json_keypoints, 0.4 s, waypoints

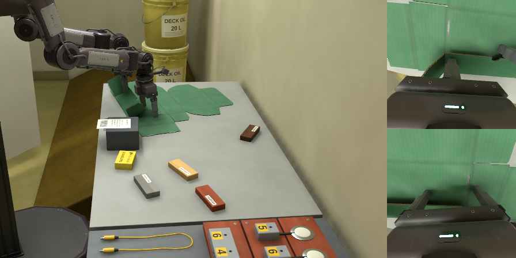R 498 -108 16, 13 0 -99, 0 -100 0, 110. L 471 81 38, 9 -1 -100, -11 -99 0, 0. Base. Camera -218 -1753 776, 44 79 -43, 88 -48 3
{"right": {"points": [483.0, -107.9, 135.0, 498.3, -42.9, 16.0, 498.2, -172.8, 15.9]}, "left": {"points": [459.6, 81.6, 157.4, 469.8, 70.9, 37.9, 472.0, 90.8, 37.9]}, "base": [0.0, 0.0, 0.000]}

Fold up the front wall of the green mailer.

{"right": {"points": [480.7, -105.9, 118.3, 490.8, -41.0, -1.2, 492.2, -171.0, -1.1]}, "left": {"points": [452.4, 83.0, 170.1, 460.5, 72.0, 50.5, 462.7, 91.9, 50.5]}, "base": [0.4, -0.2, -0.002]}
